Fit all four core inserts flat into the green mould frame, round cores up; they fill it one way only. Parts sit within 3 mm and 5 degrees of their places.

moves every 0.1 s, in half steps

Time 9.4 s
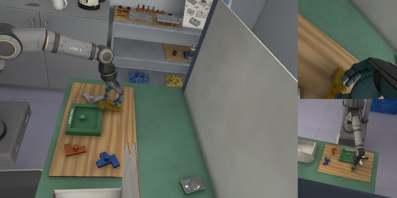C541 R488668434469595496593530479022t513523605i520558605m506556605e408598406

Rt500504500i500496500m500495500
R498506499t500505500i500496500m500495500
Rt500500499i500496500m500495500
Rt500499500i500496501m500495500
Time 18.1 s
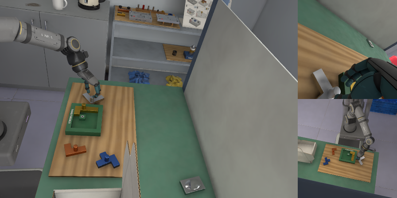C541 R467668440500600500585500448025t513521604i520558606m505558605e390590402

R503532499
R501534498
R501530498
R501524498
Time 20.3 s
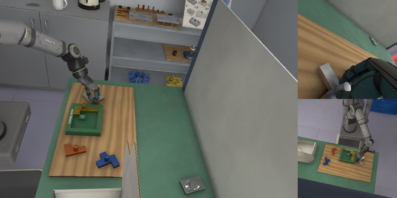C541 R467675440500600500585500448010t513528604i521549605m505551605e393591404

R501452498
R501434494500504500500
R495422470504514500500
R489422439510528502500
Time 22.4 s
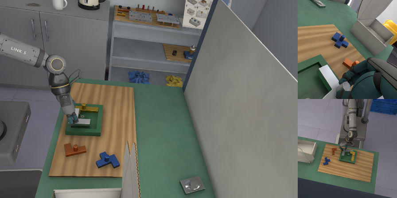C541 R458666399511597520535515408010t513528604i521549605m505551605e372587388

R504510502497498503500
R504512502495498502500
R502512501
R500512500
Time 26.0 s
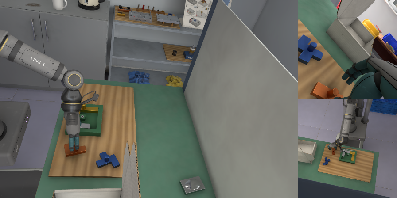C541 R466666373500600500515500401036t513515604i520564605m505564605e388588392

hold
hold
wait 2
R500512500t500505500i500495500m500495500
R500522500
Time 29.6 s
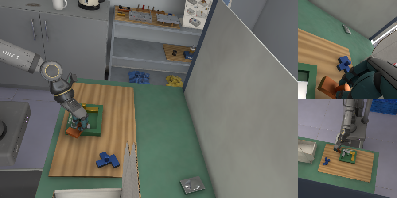C541 R467659386500600502582501442008t513527604i520547606m505547605e369588387

R504498541504422500500e485504468
R506498542504422500500e495504461
R507498540504422502500
R507498540502424501500
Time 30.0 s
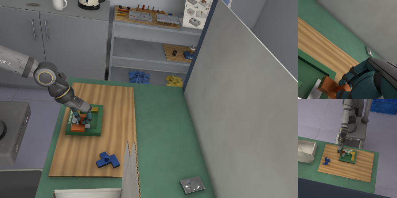C541 R467659394499600504600502490008t513527604i520547606m505547605e368588381

R504498541502424501500
R504498541504424502500
R504498541504422502500
R506498542504422502500e549508462
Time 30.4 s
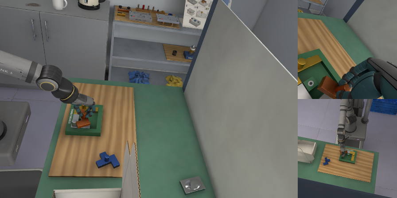C541 R468659401496600504594502535008t513527604i520547606m505547605e373589375

R506498542502422501500e554510464
R505498544502422501500
R506498542502424501500
R503498543501424503500
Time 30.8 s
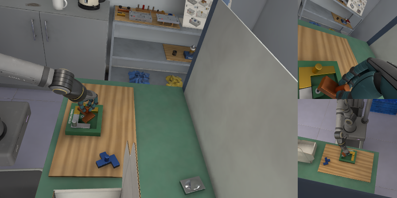C541 R469659409494600503568502573008t513527604i520547606m505547605e383591369

R504498541501428503500
R504500536501432503500t500511497i499493497m501496498
R504500532501442503500
R502500525501454503500
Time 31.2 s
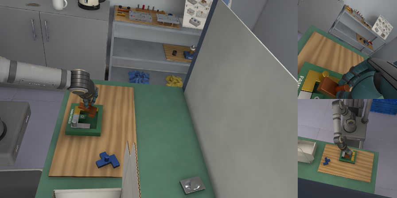C541 R469659415491600501537502593008t512527604i520546605m505547605e396596363

R502500520500466500500
R501498513500478500500
R501498507500488500500t502511497i498495499
hold
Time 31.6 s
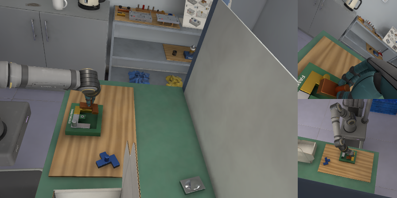C541 R469659418491600499517502598008t511527604i521546605m506548605e401600362

R500498500500498500500
hold
hold
R500502500499508497500
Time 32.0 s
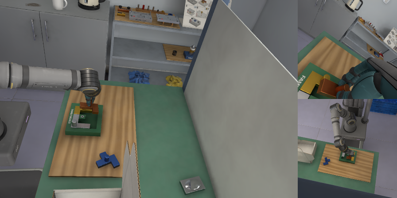C541 R469659418491600499516502599008t512527604i520546606m506548606e402600362

R500504500500516496500
R499508502498522495500t503511496i499494497
R499510502498524495500
R500516500
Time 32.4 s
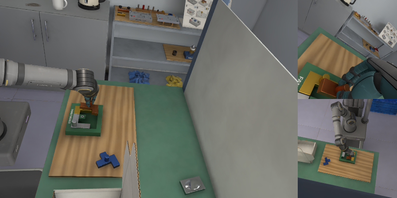C541 R469661418493600499525503597008t512527604i520546605m506548606e398597363

R498522499499508497500
R500522500
R500520500
hold
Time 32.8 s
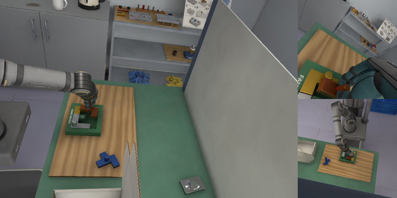C541 R469665418494600499530503595008t513527604i521546605m506548606e398597363

hold
hold
hold
R501500498500500496500
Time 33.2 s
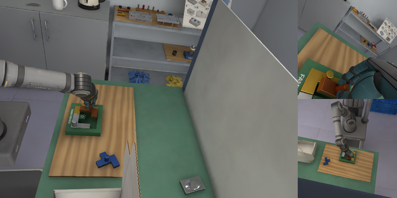C541 R469666418494600499530503595008t513527604i521546605m506548606e398598363

R500502500499498491500
R500506500500496489500
R500510500
R501512498
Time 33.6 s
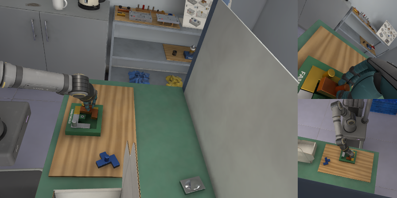C541 R469667418499600499529501596008t513527604i521546605m506548606e397598362

R502508501t503511497i498494498m499494497
R503504503
R501502503501500494500
R496502500500500485500
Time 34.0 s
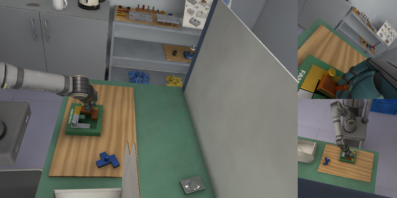C541 R470668419501600499529501596008t514527604i521547605m505547605e398598361

R492504499501500477500
R492504499502500475500
R494506499502500481500
R496510498
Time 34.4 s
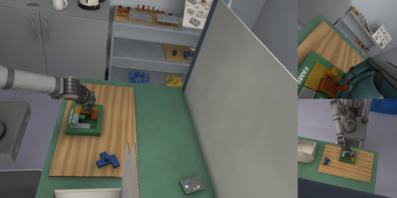C541 R469670418514599500528496596008t513527604i521547605m505547605e392597359

R500512500502500496500
R502512501
hold
hold
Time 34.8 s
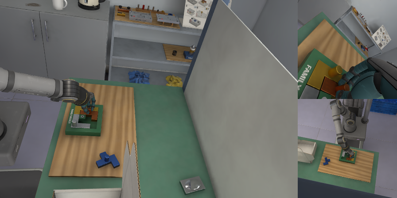C541 R469672419515599500528495596008t513527604i521547606m505547605e393598359

hold
Rt501507498i499496499m500497499
Rt500501500i500499500m500499500
R500496500t500499500i500501500m500501500
R500492500t500499500i500502500m500502500
R500484500t500498500i500502500m500502500
R501474498t500498500i500503500m500503500
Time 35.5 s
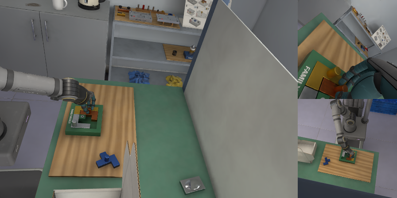C541 R469670419515599500528495596013t513524604i521549606m505550606e392598359

R504458495500504500500t500493500i500510500m500509500
R509448484499510502500t500489500i499514500m500513500
R523454456500526504500t500491500m500511500
R538472425499542506500t500496500
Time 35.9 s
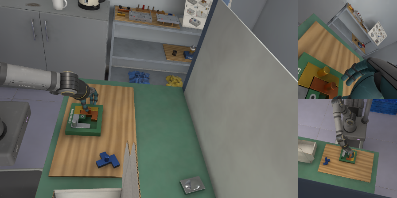C541 R471662414514599499537496593035t513515605i520562606m505562606e388596360

R551488400501556507500
R555496391502562510500
R555498386503564508500
R558500385503564508500
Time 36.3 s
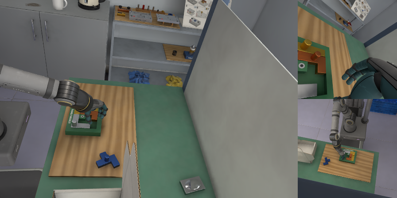C541 R479661398508600497564497577036t513515605i520563606m505563606e387594364

R558500385503564508500
R557500387503564508500
R553500392504562506500
R549504401505556504500
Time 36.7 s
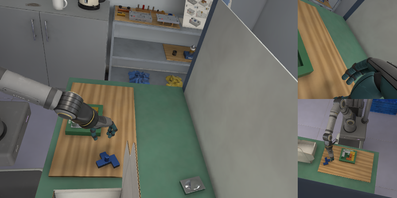C541 R489661377502600498590499543036t513515605i520563606m505563606e390594366

R540512417503546503500
R531522437501536503500
R519526460502524501500
R511526479
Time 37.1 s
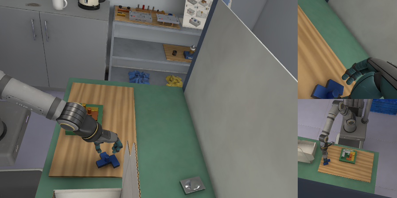C541 R494665366500600500597500524036t513515605i520563606m505563606e394595364

R506518492500504500500
hold
hold
hold
R499510502t500504500i500496500m500496500
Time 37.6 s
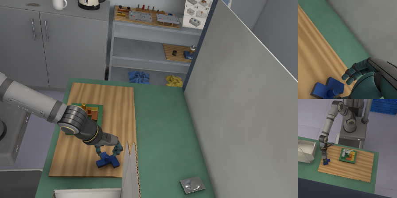C541 R494667366500600500597500523036t513515605i520563606m505563606e395596364

R499522502t500506500i500494500m500494500
R499532502i500493500e509504499
R502534501t499505500i500493500m500494500
R502532501t499504500i500493500m500494500
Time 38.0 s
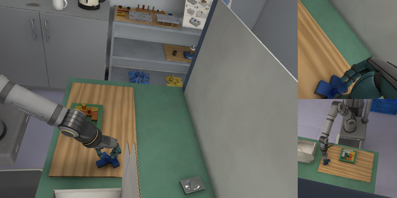C541 R494671366500600500597500524023t513521605i520556606m505557606e397597363

R502524501t500504500i500493500m500494500
R500516500t500504500i500493500m500494500
Rt500504500i500493500m500494500
Rt500505500i500496500m500494500
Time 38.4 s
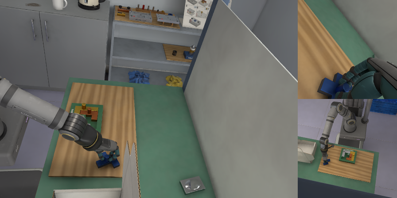C541 R495674366500600500597500524012t513525605i520549606m505550606e398598362

Rt500501500i499497499m500498499
Rt500506498i499494498m500497498
Rt501511497i498492497m499494497
Rt501514495i498490496m499492496
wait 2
Rm500494497
hold
R500496500
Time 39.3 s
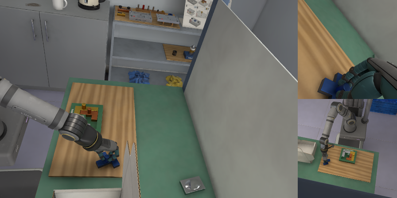C541 R494675366500600500597500523008t513527604i521547606m505548605e398598362

R500488500
R500476500
R500454500
R498438506501502498500
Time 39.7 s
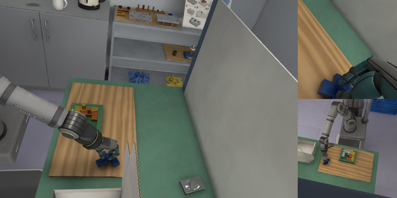C541 R494672366500600500597500523008t512527604i521546606m505548605e397597363

R485426526503510499500
R469428552506518501500
R451448579510528502500
R440472596512534503500
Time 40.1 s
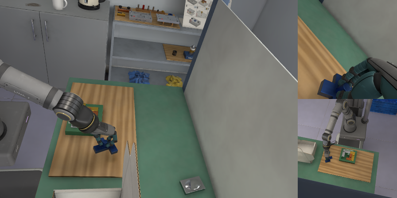C541 R490660373500600503599499515008t512527604i521546606m505548605e390591373

R435494603512536503500e444474672
R434502604513538501500e443494684
R438502600512536498500e437514669
R442496590512534498500
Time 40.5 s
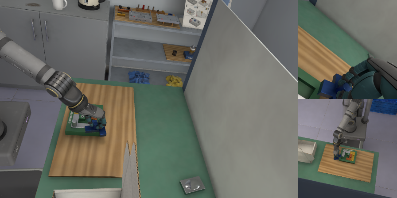C541 R479660392501600510600500493008t512527604i521546606m505548605e380588403

R451496575510528498500
R461496562507522499500
R472498545507516499500
R480498531504512500500t503513496
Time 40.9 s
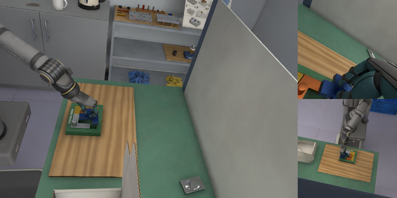C541 R471659404504599514598499478008t512527604i521546606m505548605e370594419

R489500515
hold
R500498500
hold
